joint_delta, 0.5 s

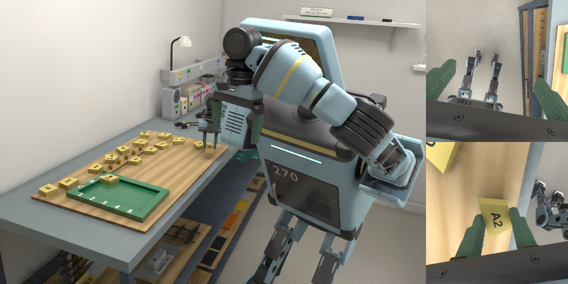R joints -48 6 96 137 -94 105 -78, -32 -525 909, 1 0 -100, -64 77 0, 36. L joints 150 1 -73 69 -65 115 -101, 430 -35 1226, 1 0 -100, 0 -100 0, 110. Torso joints 383. Base. Camera 1066 452 1513, -70 -61 -37, -67 74 6

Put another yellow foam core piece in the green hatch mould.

R484732478483533494556499 L498501499501500499500500 B500500500
